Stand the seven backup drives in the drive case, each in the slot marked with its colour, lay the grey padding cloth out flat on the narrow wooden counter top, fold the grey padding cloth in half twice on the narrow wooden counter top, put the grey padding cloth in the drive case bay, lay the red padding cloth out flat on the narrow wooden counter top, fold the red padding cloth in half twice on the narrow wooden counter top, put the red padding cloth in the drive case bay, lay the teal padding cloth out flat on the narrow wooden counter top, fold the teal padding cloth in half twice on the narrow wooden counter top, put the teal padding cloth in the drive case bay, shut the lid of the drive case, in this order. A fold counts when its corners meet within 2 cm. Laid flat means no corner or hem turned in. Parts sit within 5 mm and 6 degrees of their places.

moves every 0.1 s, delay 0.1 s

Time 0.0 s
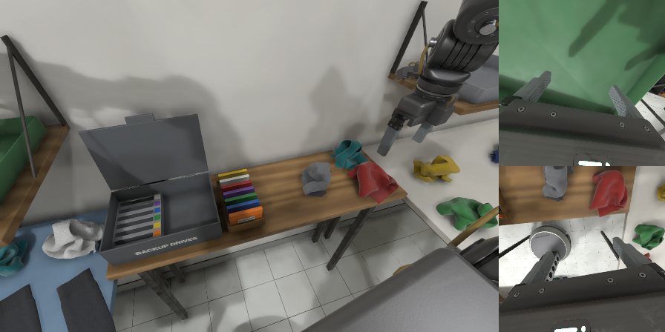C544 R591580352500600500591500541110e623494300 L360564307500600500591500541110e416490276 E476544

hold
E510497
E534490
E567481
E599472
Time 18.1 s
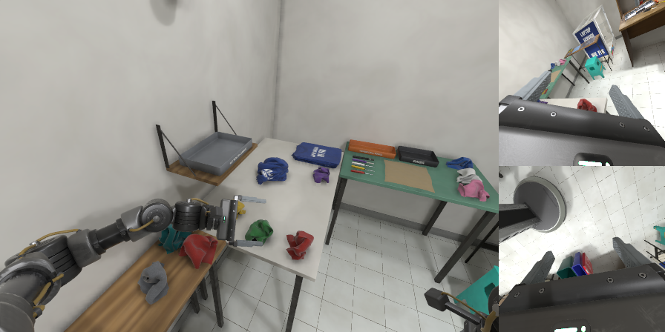C531 R593630282500600500564500577110e634519262 L511619364597524508489569428110e393604321 E520532

L496535494472487521500e506481516
L501531486475489519500e510482517
L505528477476491518500e516482519
L509527467478494517500e521482521
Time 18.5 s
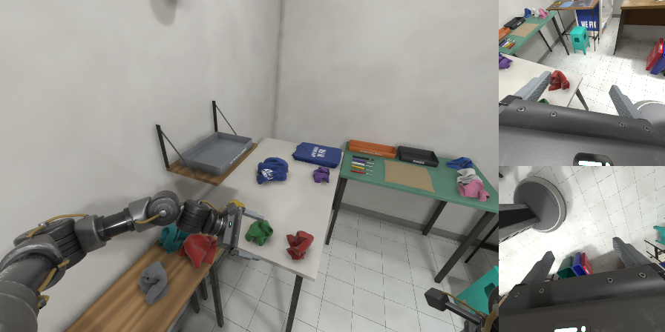C531 R593630282500600500564500577110e634519262 L511634359583556507489528405110e397595329 E520532

L511524460481497517500e524480523
L509521458484499517500e528479523
L504518459486500517500e526480520
L499517462489500517500e526477519
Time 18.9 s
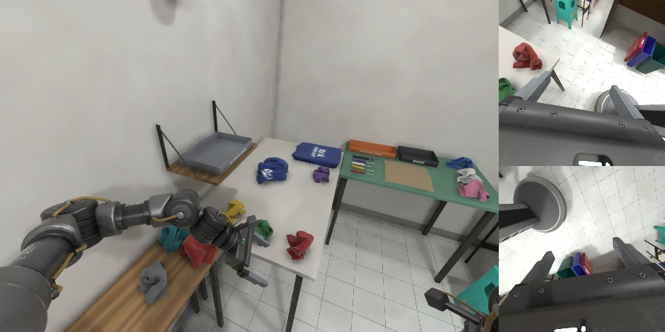C531 R593630282500600500564500577110e634519262 L514642345569572496489505401110e404589335 E520532

L493516467491500517500e525477517
L487515473493499517500e523476515
L483515478495498517500e521476513
L480513483497497517500e521475512
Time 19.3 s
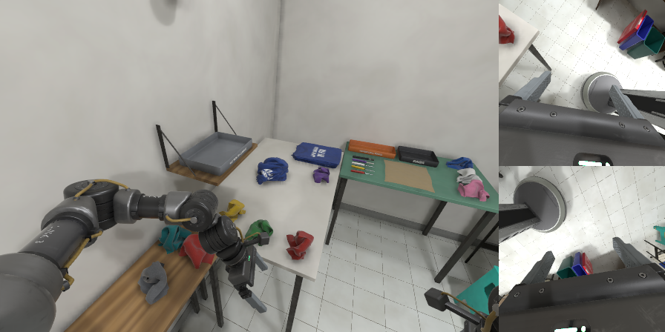C531 R593630282500600500564500577110e634519262 L511649332551585487491490401110e414580342 E520532

L477511487498496516500e519478509
L475509492500495516500e517478508
L475508495501495515500e518478507
L474506498502495514500e515478506
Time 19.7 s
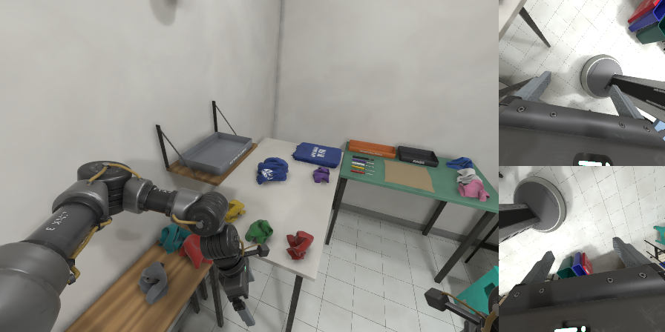C531 R593630282500600500564500577110e634519262 L501654328531594488500488401110e421571346 E520532

L475504500502495513500e513479505
L476503502502495512500e512481504
L478501503503496510500e510482503
L479500504503496509500e508485502
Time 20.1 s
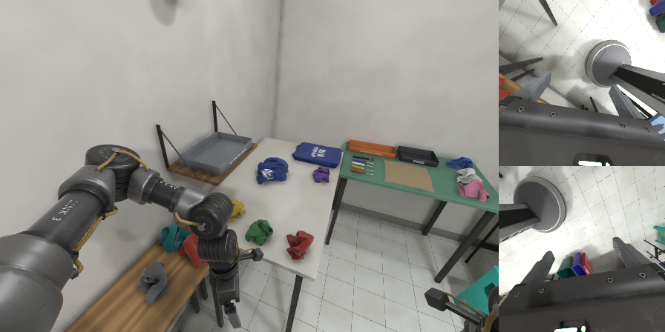C531 R593630282500600500564500577110e634519262 L491655328515599493509491401110e427562348 E520532

L481500505503496508500e509487501
L484499505503497507500e509488501
L486499504503497506500e507491501
L488499503502497505500e506494501
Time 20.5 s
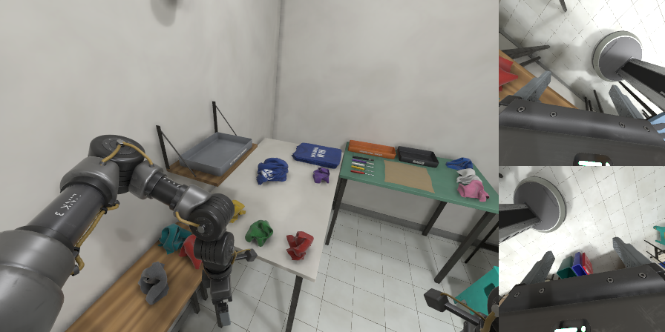C531 R593630282500600500564500577110e634519262 L484656330505600498515497401110e430557349 E520532

L491499503501498504500e505494500
L494499502501499503500
hold
L499498500
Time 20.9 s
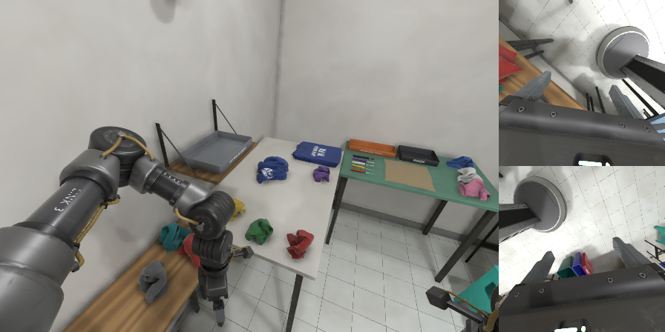C531 R593628282500600500564500577110e634518261 L481653331500600500518500402110e432553349 E520532

hold
hold
hold
B502500500
B509500500
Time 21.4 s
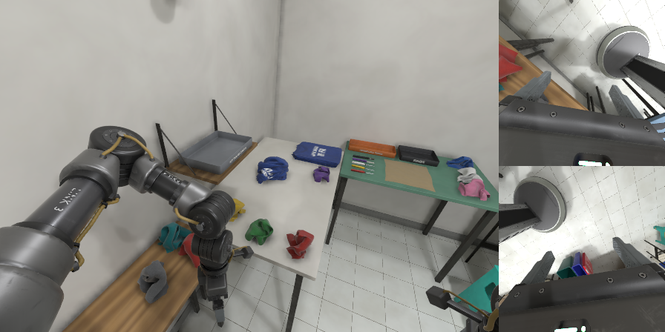C531 R593628282500600500564500577110e634517261 L480653331500600500517500402110e432553349 E520532

B520500500
B531500500
B541500499
B549500499
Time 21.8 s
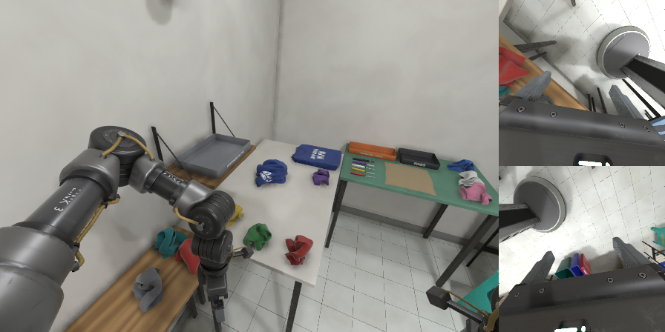C531 R593628283500600501564499577110e634518261 L481653332500600500517500402110e431553348 E520532

B557500500
B562500500
B565500499
B565500499
